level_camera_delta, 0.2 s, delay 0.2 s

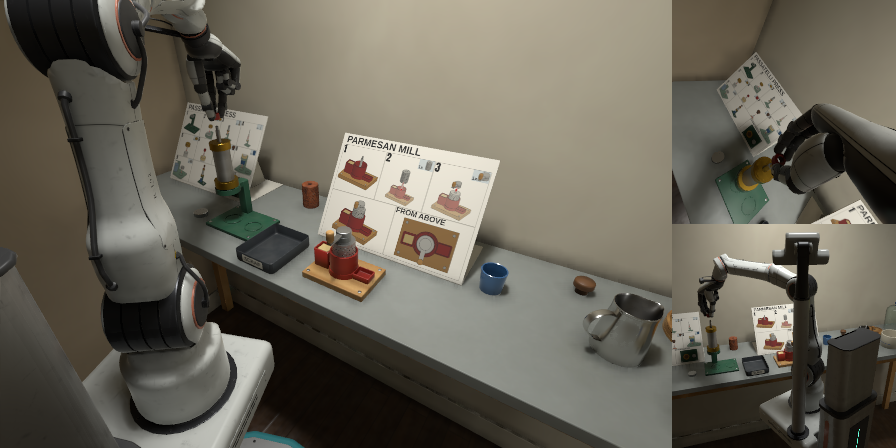R -325 227 976, -1 100 -1, 7 1 100, 15, tips 22 48 176, 34 86 178, 9 83 177, -14 61 79, -31 60 72. Base. Camera 1388, -1 51 86, 100 1 0

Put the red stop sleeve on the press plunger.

R501509500500500500485t501509497i499494498m500496498r500500500l501500500
